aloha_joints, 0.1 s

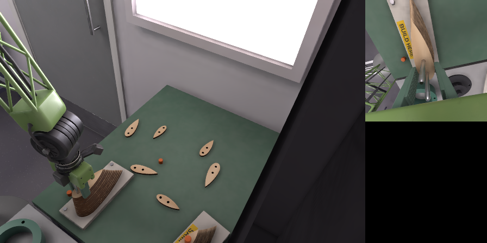R joints 18 29 132 0 19 -69, 602 -176 106, 0 0 -100, 79 -62 0, 37. Torso joints 605. Camera 816 -636 827, 11 71 -70, 99 -11 4
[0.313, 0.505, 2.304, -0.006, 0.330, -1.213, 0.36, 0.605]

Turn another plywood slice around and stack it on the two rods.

[0.313, 0.505, 2.304, -0.006, 0.330, -1.213, 0.50, 0.605]
